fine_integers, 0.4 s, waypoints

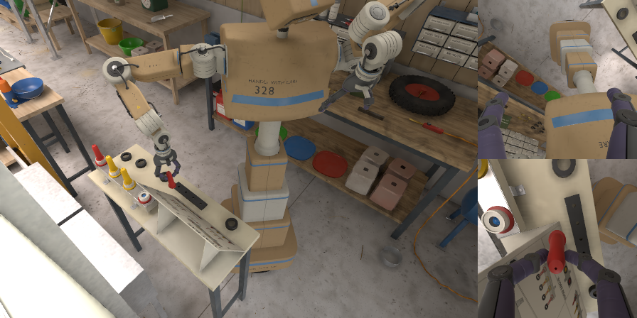R 190 -459 1031, 0 1 -100, -42 91 0, 17, tips 0 -18 145, 0 16 146. L 290 154 1422, -27 0 -96, 0 -100 0, 126, tips 0 75 146, 0 -74 147. Base. Camera 976 -275 1962, -67 9 -73, 11 99 2
19047,-45855,103051,-6790,30621,66,1741,0,-1831,14517,0,1570,14567,29003,15418,142231,-31076,-1,4290,12610,0,7455,14602,0,-7401,14657,0,0,0

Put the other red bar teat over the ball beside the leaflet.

19461,-54655,105233,-6780,30654,32,274,0,-1088,14257,0,498,14193,28952,15414,142234,-31081,4,4282,12610,0,7455,14602,0,-7401,14657,5,1,4
